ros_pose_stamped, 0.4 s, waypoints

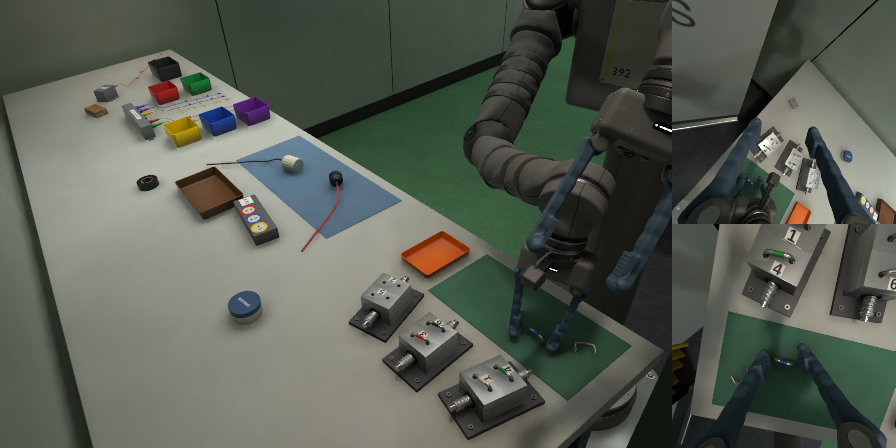R 588 83 22, 19 0 -98, 26 -97 5, 43. L 719 168 320, 61 -6 -79, 34 -88 34, 70. Camera 1127 309 667, -48 -64 -59, -74 66 -11
right_pose: {position: {x: 0.5882, y: 0.0830, z: 0.0219}, orientation: {x: 0.987, y: 0.131, z: 0.096, w: 0.011}}
right_gripper: {position: 0.0430}
left_pose: {position: {x: 0.7194, y: 0.1680, z: 0.3195}, orientation: {x: 0.920, y: 0.220, z: 0.307, w: 0.109}}
left_gripper: {position: 0.0704}

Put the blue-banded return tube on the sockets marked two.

right_pose: {position: {x: 0.5897, y: 0.0830, z: 0.0235}, orientation: {x: 0.986, y: -0.099, z: 0.133, w: 0.012}}
left_pose: {position: {x: 0.7194, y: 0.1679, z: 0.3196}, orientation: {x: 0.920, y: 0.220, z: 0.307, w: 0.109}}
